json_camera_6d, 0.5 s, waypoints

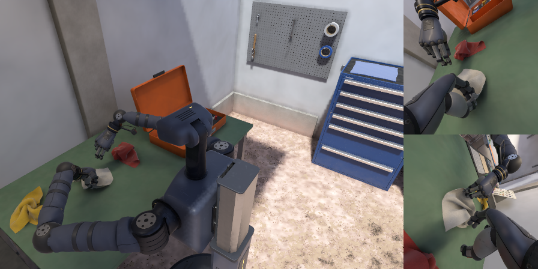R -519 99 1418, -40 66 64, -33 54 -77, 49, tips 15 15 124, 24 80 125, 6 80 125, -10 40 66, -21 39 59. L -531 249 1298, -1 81 58, -16 57 -80, 2, tips 15 -39 123, 24 -57 125, 6 -56 124, -11 -43 56, -22 -42 51. Base. Camera 1803, 1 -82 -58
{"right": {"position": [-0.519, 0.099, 1.418], "rotation": [0.852, 0.523, 0.000, -0.332, 0.542, -0.772], "gripper": 0.049, "thumb": [0.015, 0.015, 0.124], "index": [0.024, 0.080, 0.125], "middle": [0.006, 0.080, 0.125], "ring": [-0.010, 0.040, 0.066], "little": [-0.021, 0.039, 0.059]}, "left": {"position": [-0.531, 0.249, 1.298], "rotation": [0.987, 0.100, -0.123, -0.158, 0.572, -0.805], "gripper": 0.002, "thumb": [0.015, -0.039, 0.123], "index": [0.024, -0.057, 0.125], "middle": [0.006, -0.056, 0.124], "ring": [-0.011, -0.043, 0.056], "little": [-0.022, -0.042, 0.051]}, "base": [0.000, 0.000, 0.000]}

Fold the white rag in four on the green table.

{"right": {"position": [-0.513, 0.100, 1.415], "rotation": [0.856, 0.515, -0.045, -0.363, 0.537, -0.761], "gripper": 0.050, "thumb": [0.015, 0.014, 0.124], "index": [0.024, 0.078, 0.125], "middle": [0.006, 0.079, 0.125], "ring": [-0.010, 0.040, 0.066], "little": [-0.021, 0.039, 0.059]}, "left": {"position": [-0.516, 0.256, 1.272], "rotation": [0.988, 0.100, -0.120, -0.156, 0.573, -0.804], "gripper": 0.000, "thumb": [0.016, -0.046, 0.121], "index": [0.023, -0.054, 0.124], "middle": [0.006, -0.054, 0.123], "ring": [-0.010, -0.043, 0.056], "little": [-0.021, -0.041, 0.052]}, "base": [0.000, 0.000, 0.001]}
